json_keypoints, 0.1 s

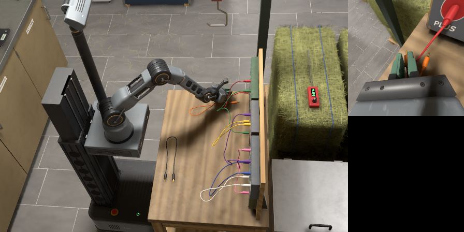R 605 324 51, 65 56 -52, 66 -75 0, 12. Base. Camera 698 -1162 1812, -17 59 -79, 98 14 -10
{"arm": {"points": [527.5, 256.7, 113.2, 594.6, 335.9, 51.1, 615.4, 312.1, 51.1]}, "base": [0.0, 0.0, 0.000]}

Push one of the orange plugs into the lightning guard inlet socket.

{"arm": {"points": [503.3, 254.0, 131.3, 574.1, 329.0, 69.2, 587.4, 313.8, 69.2]}}
